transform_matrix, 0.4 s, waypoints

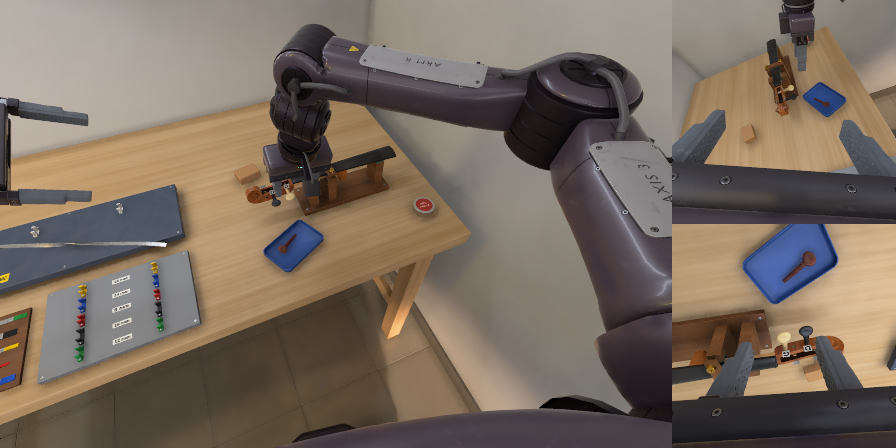R 597 -28 165, 27 11 -96, -17 98 6, 59. L 563 273 321, 23 -85 -47, -90 -1 -43, 110. Camera 130 -13 633, 60 -13 -79, -20 -98 0
right matrix: -0.947 -0.168 0.275 0.597 -0.143 0.984 0.108 -0.028 -0.288 0.063 -0.955 0.165; gripper: 0.059
left matrix: -0.361 -0.903 0.234 0.563 -0.524 -0.011 -0.851 0.273 0.771 -0.430 -0.469 0.321; gripper: 0.110

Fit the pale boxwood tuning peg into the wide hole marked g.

done
